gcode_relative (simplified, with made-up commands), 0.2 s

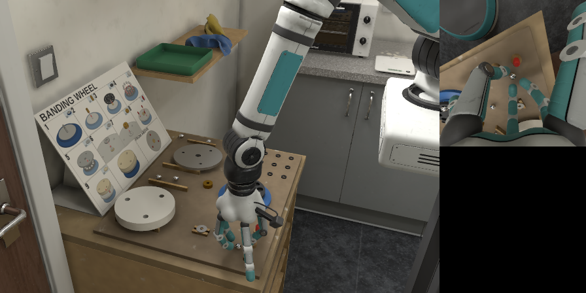R 423 295 889, 0 -1 -100, 98 19 0, 27, tips 0 -21 147, 113 -37 129, 13 17 146, -12 17 146, -112 -37 129. Base. Camera 231 990 1562, 28 -81 -51, -94 -34 2

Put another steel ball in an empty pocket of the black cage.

G91 G1 X0.6 Y0.1 Z-10.3 A0.3 B-0.1 C0.2 S17.6
M100 (thumb) 0.0 4.2 0.0
M100 (middle) -3.0 -4.2 0.0
M100 (ring) 2.0 -4.1 0.0
